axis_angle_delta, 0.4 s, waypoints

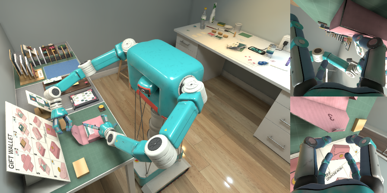R 591 -106 82, 11 70 -71, 56 55 62, 45, tips 0 -29 123, 29 0 123, 0 29 123, -29 0 123. L 404 -41 74, 1 -93 -36, 47 32 -82, 79, tips 0 46 123, 92 0 112, 0 -47 123, -96 0 109. Base. Camera 587 664 881, -43 -62 -66, -82 57 0

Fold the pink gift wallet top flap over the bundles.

right position: 0.8 -0.1 -2.3; rotation: 0.09 0.56 -0.82 10.3; gripper: 4.5; thumb: 0.0 0.0 0.0; index: 0.1 0.0 0.0; middle: 0.0 0.0 0.0; ring: 0.0 0.0 0.0
left position: 0.1 0.0 -0.3; rotation: 0.17 0.94 0.30 0.3; gripper: 8.8; thumb: 0.0 0.9 0.0; index: 0.4 0.0 -0.3; middle: 0.0 0.0 0.0; ring: 0.0 0.0 0.0
base: 0.0 0.0 0.0
